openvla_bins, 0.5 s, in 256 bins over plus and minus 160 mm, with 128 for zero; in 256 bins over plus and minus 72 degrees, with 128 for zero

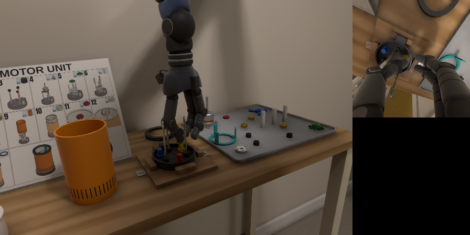R 24 40 615, 7 94 32, 70 -28 66, 16, tips 0 -20 176, 15 19 178, -15 19 178. Base. Camera 307, -7 -94 -32

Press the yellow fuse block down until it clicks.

129 136 131 128 127 128 28 128 128 128 128 128 128 128 128 128 128 128 128
